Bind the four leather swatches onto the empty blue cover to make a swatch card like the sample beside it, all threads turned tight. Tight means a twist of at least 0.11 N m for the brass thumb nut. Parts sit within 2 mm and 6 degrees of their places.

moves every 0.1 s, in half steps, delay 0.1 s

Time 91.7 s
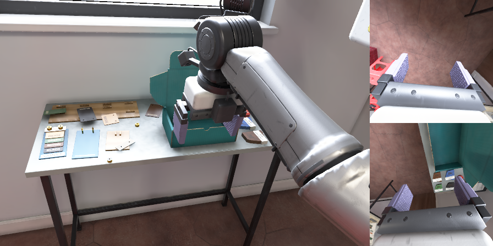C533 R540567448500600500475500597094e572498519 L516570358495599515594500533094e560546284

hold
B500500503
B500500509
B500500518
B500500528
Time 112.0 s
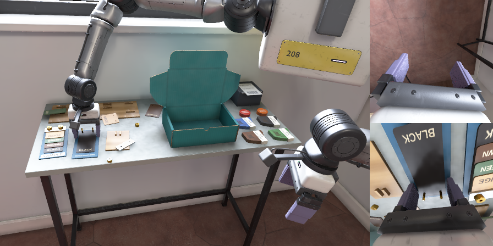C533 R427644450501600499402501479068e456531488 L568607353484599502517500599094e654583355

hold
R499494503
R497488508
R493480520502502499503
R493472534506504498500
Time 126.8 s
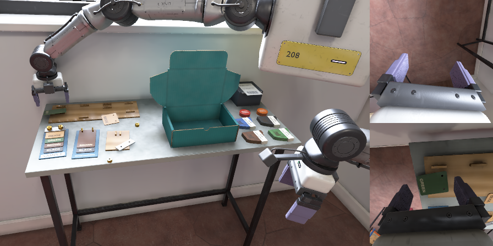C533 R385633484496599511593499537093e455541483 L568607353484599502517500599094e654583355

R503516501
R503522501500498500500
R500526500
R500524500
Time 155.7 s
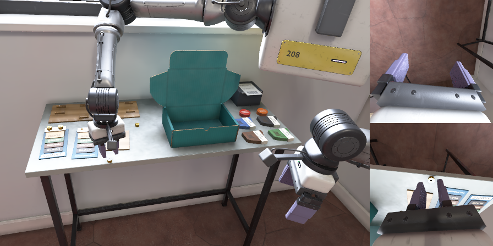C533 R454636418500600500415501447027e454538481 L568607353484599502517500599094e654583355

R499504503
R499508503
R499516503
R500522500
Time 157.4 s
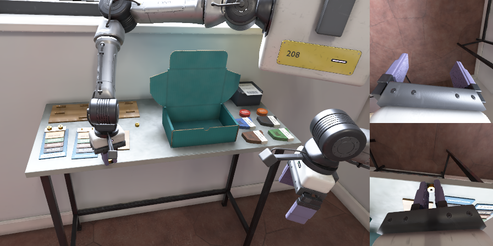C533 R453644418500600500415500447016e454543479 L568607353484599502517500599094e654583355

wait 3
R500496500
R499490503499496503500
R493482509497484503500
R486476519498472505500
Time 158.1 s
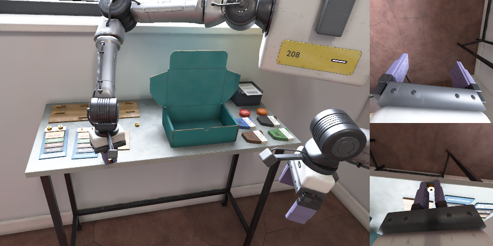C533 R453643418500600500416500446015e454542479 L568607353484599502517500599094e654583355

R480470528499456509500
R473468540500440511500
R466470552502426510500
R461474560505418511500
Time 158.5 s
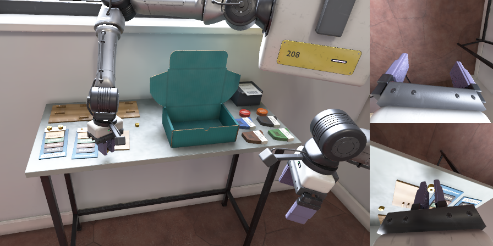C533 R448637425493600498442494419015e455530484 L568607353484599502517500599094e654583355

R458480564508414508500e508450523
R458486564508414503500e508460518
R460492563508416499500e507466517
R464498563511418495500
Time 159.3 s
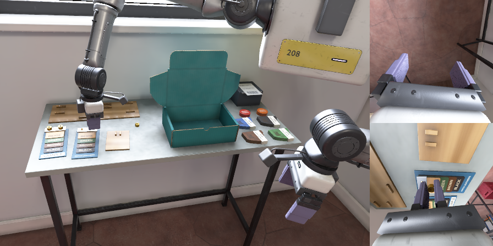C533 R433634450496600499547501412015e457519489 L568607353484599502517500599094e654583355

R492510517500476496500
R496508506501490497500
R498506501502496499500
R500502500
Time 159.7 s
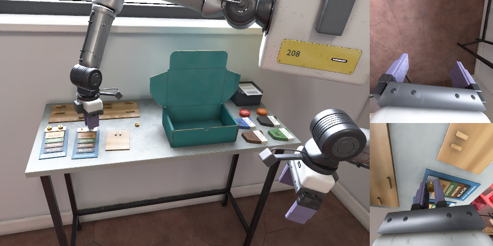C533 R431636454500600500564500423015e456521489 L568607353484599502517500599094e654583355

hold
hold
R500504500
R499506498
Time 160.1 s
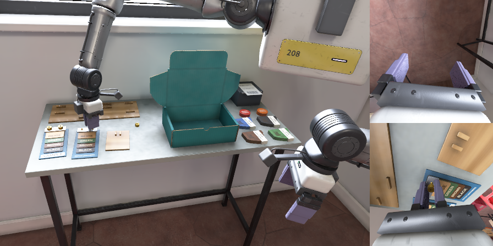C533 R431636454500600500564500423015e456521489 L568607353484599502517500599094e654583355

R499508498
R500506500
R500508500
R500508500
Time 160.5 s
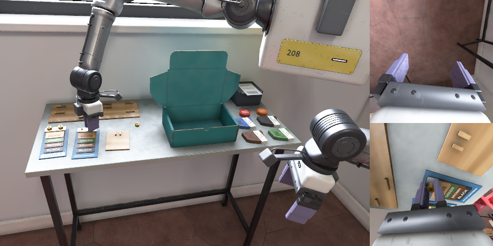C533 R431638454500600500564500423015e456522489 L568607353484599502517500599094e654583355

hold
hold
R500504500498546501500
R500504500498592501500
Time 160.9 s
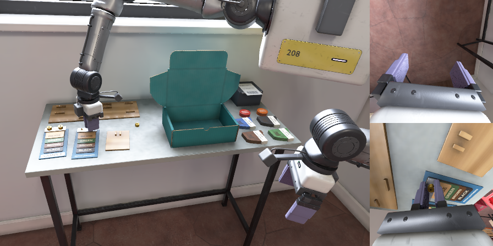C533 R431639454500600500554500416015e456523488 L568607353484599502517500599094e654583355

R500504500500612500500
R500504500500614500500
R500504500500614500500
R500502500500614500500
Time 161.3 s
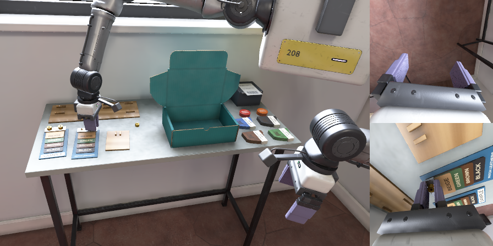C533 R431639454500600500475500403015e456522488 L568607353484599502517500599094e654583355

R500502500500616500500
R500502500500614500500
R500502500500614500500
R500502500500614500500
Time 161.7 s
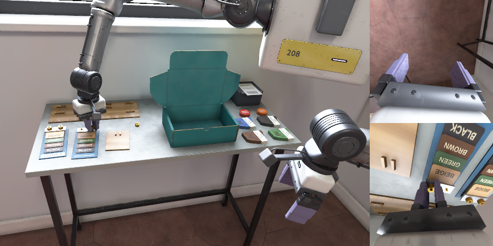C533 R431639454500600500411500454015e456522487 L568607353484599502517500599094e654583355

R500502500500614500500
R500502500500614500500
R500502500498616501500
R500502500498614501500
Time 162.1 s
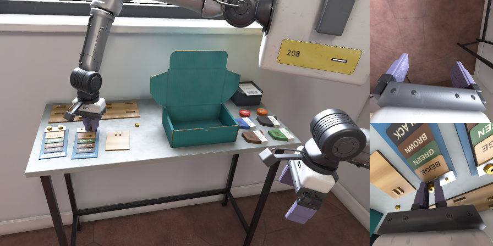C533 R431639454500600500403500525015e456522487 L568607353484599502517500599094e654583355

R500502500500614500500
R500502500500614500500
R500502500500616500500
R500502500500614500500
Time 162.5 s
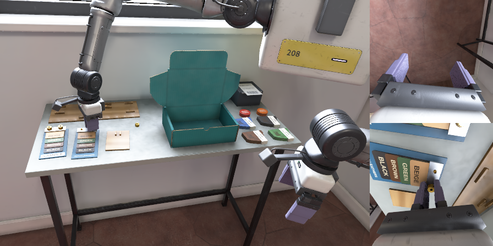C533 R431639454500600500454500589015e456521486 L568607353484599502517500599094e654583355

R500502500500614500500
R500502500500614500500
R500502500500614500500
R500502500500614500500
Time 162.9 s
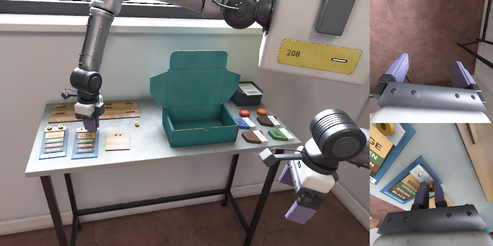C533 R431639454500600500544500590015e455521485 L568607353484599502517500599094e654583355

R500502500498614501500
R500502500498616501500
R500502500500614500500
R502502499500606500500
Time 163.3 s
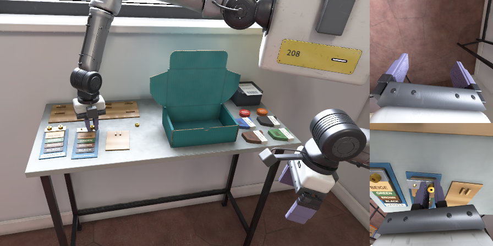C533 R430639454500600500593500537015e455521484 L568607353484599502517500599094e654583355

R502502499500568500500
R502502499500526500510
R500500500500504500505
hold
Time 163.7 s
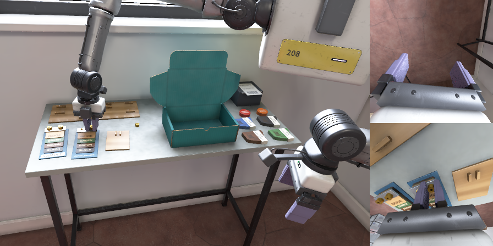C533 R431639454500600500600500496015e455521484 L568607353484599502517500599094e654583355

hold
hold
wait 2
R500498500
R500496500500492500500
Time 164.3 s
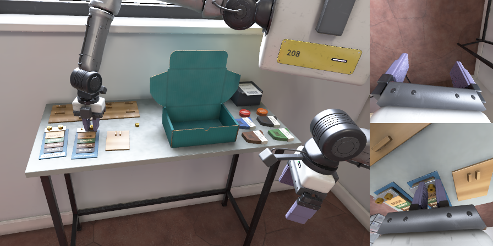C533 R430639454500600500600500497020e455521484 L568607353484599502517500599094e654583355

R500498500500454500500
R500500500500412500500
R500500500500390500500
R500500500500386500500
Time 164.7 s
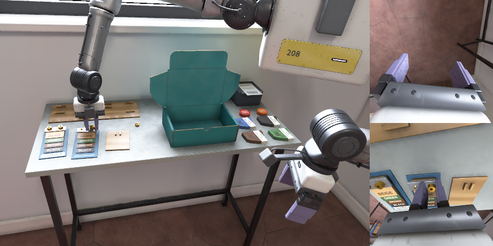C533 R430638454500600500592500540020e455520484 L568607353484599502517500599094e654583355

R500500500500386500500
R500500500500386500500
R500500500500386500500
R500500500500386500500
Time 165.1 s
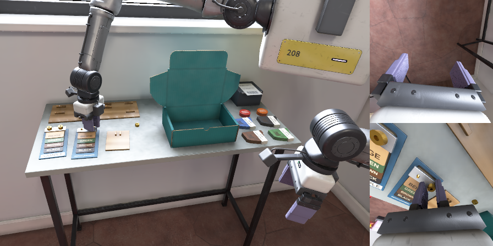C533 R431638454500600500521500598020e455521485 L568607353484599502517500599094e654583355

R500500500500386500500
R500500500500386500500
R500500500500386500500
R500500500500386500500
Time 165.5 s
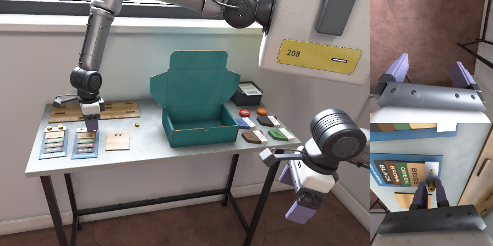C533 R431638454500600499449501586020e456521486 L568607353484599502517500599094e654583355

R500500500500386500500
R500500500500386500500
R500500500500386500500
R500500500501386502500
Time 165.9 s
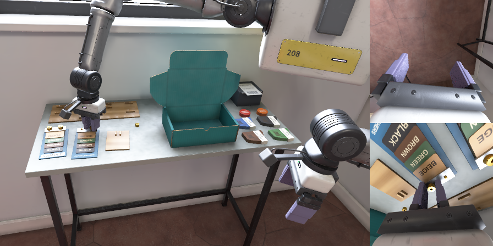C533 R431638454500600500402501520020e456522487 L568607353484599502517500599094e654583355

R500500500501386502500
R500500500500386500500
R500500500500386500500
R500500500500386500500
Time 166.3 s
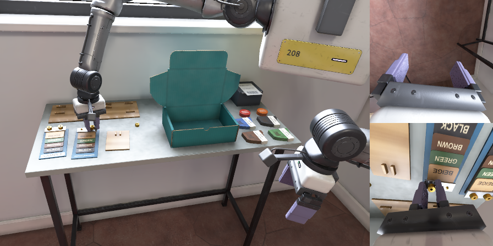C533 R431638454500600500420500440020e456522487 L568607353484599502517500599094e654583355

R500500500500384500500
R500500500500386500500
R500500500500386500500
R500500500500386500500
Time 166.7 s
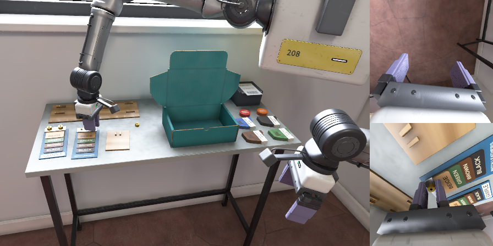C533 R431638454500600500503500400020e456522488 L568607353484599502517500599094e654583355

R500500500500386500500
R500500500500394500480
R500500500500432500500
hold
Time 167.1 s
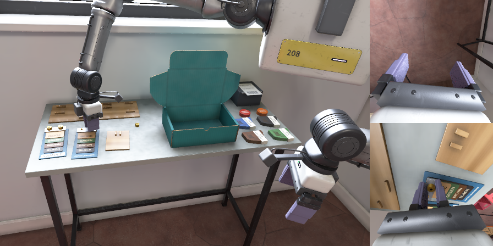C533 R431638454500600500565500424020e456522488 L568607353484599502517500599094e654583355

R500500500500496500500
R500500500500508500500
R500502500500548500500
R500504500500590500500
